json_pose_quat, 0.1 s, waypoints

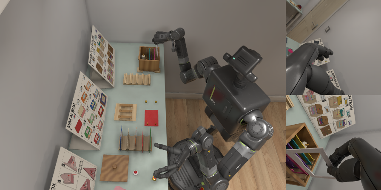R 87 -709 240, -15 -58 -80, 93 -36 9, 0, tips 15 42 124, 24 53 125, 7 54 125, -10 42 56, -22 42 51. L 535 189 496, 90 -43 0, -43 -90 -5, 96, tips 15 12 123, 21 -106 124, 4 -106 125, -13 -107 122, -28 -104 102. Base. Camera 746 507 1393, -25 -56 -79, -92 40 1
{"right": {"position": [0.087, -0.709, 0.240], "rotation": [0.211, 0.793, 0.523, -0.232], "gripper": 0.000, "thumb": [0.015, 0.042, 0.124], "index": [0.024, 0.053, 0.125], "middle": [0.007, 0.054, 0.125], "ring": [-0.010, 0.042, 0.056], "little": [-0.022, 0.042, 0.051]}, "left": {"position": [0.535, 0.189, 0.496], "rotation": [0.139, 0.685, -0.172, 0.694], "gripper": 0.096, "thumb": [0.015, 0.012, 0.123], "index": [0.021, -0.106, 0.124], "middle": [0.004, -0.106, 0.125], "ring": [-0.013, -0.107, 0.122], "little": [-0.028, -0.104, 0.102]}, "base": [0.000, 0.000, 0.000]}

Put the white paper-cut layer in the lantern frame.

{"right": {"position": [0.079, -0.713, 0.228], "rotation": [0.207, 0.791, 0.527, -0.233], "thumb": [0.017, 0.062, 0.116], "index": [0.021, 0.043, 0.121], "middle": [0.006, 0.044, 0.120]}, "left": {"rotation": [0.139, 0.686, -0.171, 0.694]}}
